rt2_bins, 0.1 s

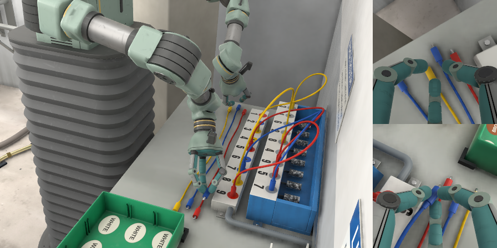R 486 -233 61, 28 -66 -70, -95 -8 -30, 12, tips 0 -14 146, 11 6 145, -13 9 147. L 441 296 63, 7 59 -81, 100 -2 7, 23, tips 0 20 147, 17 -9 146, -17 -10 146. Base. Camera 675 -996 730, -27 81 -52, 94 33 4

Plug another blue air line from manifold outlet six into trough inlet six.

0 128 128 128 128 128 128 255 128 128 128 128 128 128 128 128 128 112 130 128 121 141 121 213 128 128 128 128 128 128 128 128 128 128 128 128
